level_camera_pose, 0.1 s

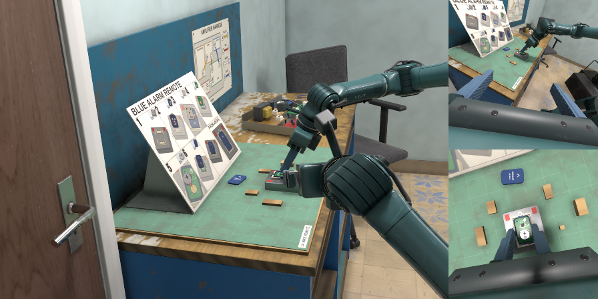R 139 506 1197, -42 90 15, 34 0 94, 32. L 145 329 732, -2 34 94, 100 -2 3, 110. Base. Camera 578, -2 35 93, 100 6 0
R535627549458590515534500594032 L536582433498534594600498503110 B500500500

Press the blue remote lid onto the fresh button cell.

R532623550457589517536500593072
